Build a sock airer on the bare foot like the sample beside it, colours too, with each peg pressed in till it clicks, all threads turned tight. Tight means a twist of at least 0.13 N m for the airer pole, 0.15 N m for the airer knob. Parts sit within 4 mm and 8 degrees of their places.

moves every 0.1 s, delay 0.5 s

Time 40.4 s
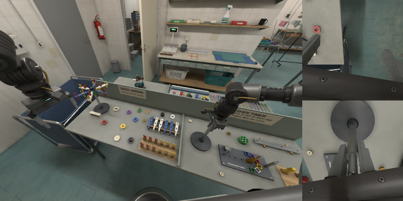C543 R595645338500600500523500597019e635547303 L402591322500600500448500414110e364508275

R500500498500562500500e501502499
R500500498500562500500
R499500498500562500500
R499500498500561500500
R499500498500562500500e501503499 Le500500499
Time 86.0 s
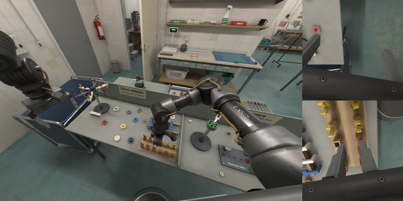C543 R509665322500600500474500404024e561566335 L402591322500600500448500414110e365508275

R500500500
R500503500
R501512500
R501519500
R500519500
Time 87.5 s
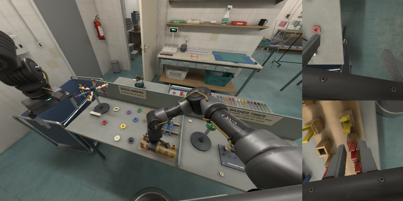C543 R505679321500600501469501405019e555577333 L402591322500600500448500414110e364508275

R500482500
R501472500e502478505
R504466504499497500500e506471506
R513465517499486500500
R523471531500474500500
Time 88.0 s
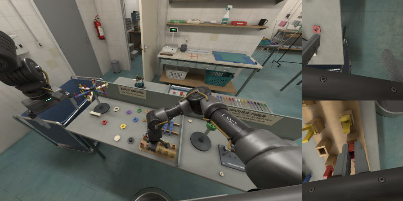C543 R505678321500600501469501405008e555577333 L402591322500600500448500414110e364508275

R532484543500464500500
R537495549500459500500
R539500551500458500500e526482500
R538500551500457500500
R537500550501457500500
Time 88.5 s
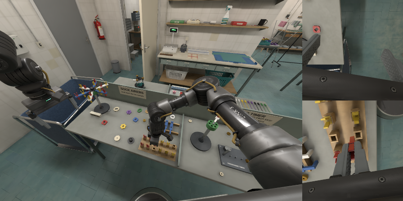C543 R510661328500600500488500401008e562562336 L402591322500600500448500414110e365508276

R536499550501457500500e515495499
R537500550501457500500e511499499
R535502546500460500500e507507499
R527510535500469500500e503516499
R518516523501479500500e500520500
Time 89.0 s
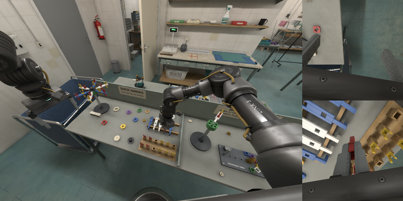C543 R529660353500600499558500419008e575554336 L402591322500600500448500414110e364508275

R508518510501490500500e498517499
R501514503e496513500
R499510499
R500505499
hold
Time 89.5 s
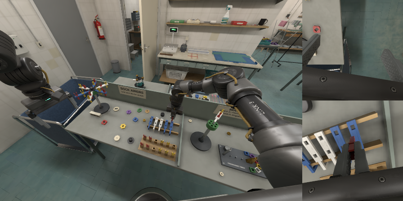C543 R544662372500600499593500464008e578556335 L402590322500600500448500414110e364508275

hold
hold
hold
R499500500500499500500
R499502499
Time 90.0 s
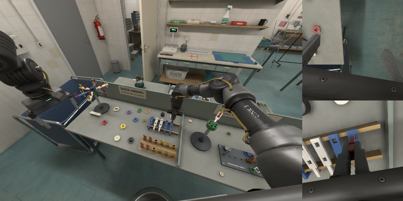C543 R545668374500600500595500469008e577562335 L402591322500600500448500414110e364508275

R499504499
R500505499
R500506499
R500506499
R500505498
R499504497
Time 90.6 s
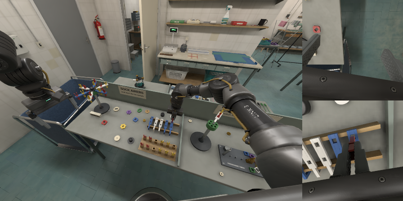C543 R545669374500600500595500469008e577563335 L402591322500600500448500414110e364508276

R499503496
R499504497
R500505498
R500506499
R500506500
